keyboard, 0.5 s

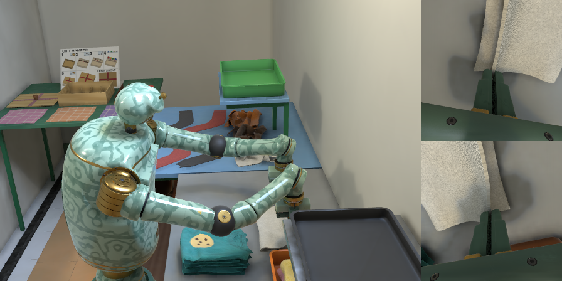R 229 964 1416, 1 100 1, 100 -1 -2, 3. L 231 968 1663, -1 100 0, -100 -1 3, 2. Base. Camera 1027, -2 40 92, 100 5 0

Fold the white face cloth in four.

R> d12 f27 s1 j1 x3 L> d12 f27 j1 x2
